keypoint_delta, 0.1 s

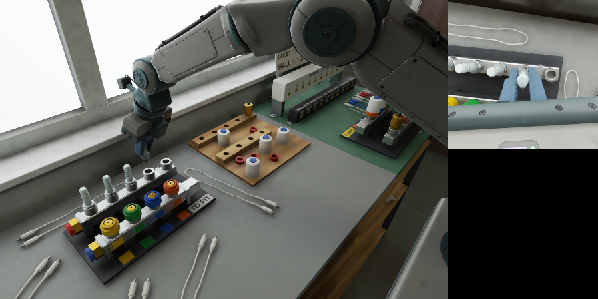R -204 414 590, -30 93 18, 53 0 85, 15. Base. Camera 571, 0 58 82, 100 0 0

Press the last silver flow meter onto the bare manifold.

R501529500507500514492500489 B500500500
